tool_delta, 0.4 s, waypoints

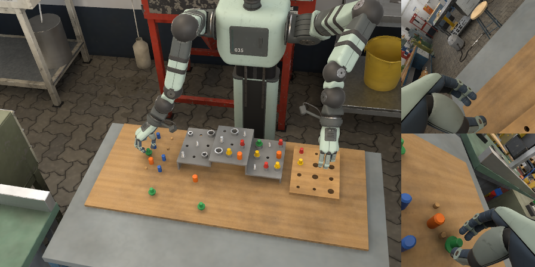R -291 1203 1130, 0 100 0, -93 0 -37, 21, tips 13 22 104, 20 56 105, 5 56 105, -8 33 55. L 305 1049 896, -1 100 0, 14 0 99, 26, tips 12 -19 104, 20 -58 105, 5 -59 105, -8 -34 55. Base. Camera 2103, -5 71 70, 100 7 0

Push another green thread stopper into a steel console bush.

R500501512500500500486t500507500i500492500m500492500r500500501 L500499500500500500501t500500500i500499500m500501500r500500500 B500500500
